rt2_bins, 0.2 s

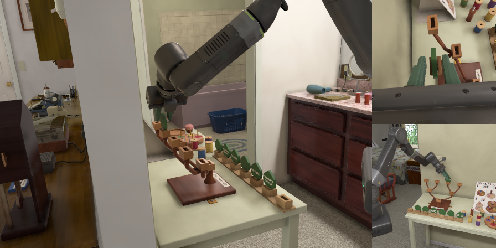R 715 120 242, 49 -45 -75, -67 -74 0, 27. Base. Camera 220 863 448, 47 -84 -26, -88 -47 -7

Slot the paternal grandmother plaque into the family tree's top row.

0 127 123 148 128 128 128 193 128 128 128
